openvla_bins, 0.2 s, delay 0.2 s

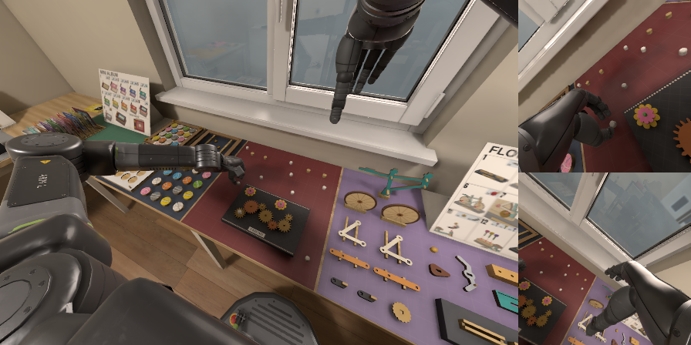R 142 -128 304, 3 67 74, 40 -69 61, 96, tips 15 -12 123, 21 106 124, 4 106 125, -13 107 122, -28 104 102. L -89 26 707, 3 67 74, -46 67 -59, 20, tips 15 -29 125, 23 -64 126, 6 -65 126, -10 -40 66, -22 -40 59. Camera 575, -3 -67 -74

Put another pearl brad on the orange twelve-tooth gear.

128 128 128 128 128 128 255 128 128 128 128 128 128 128 128 128 128 128 128 128 128 128 129 134 135 128 128 128 53 128 128 128 128 128 128 128 128 128 128 128 128 128 128 128
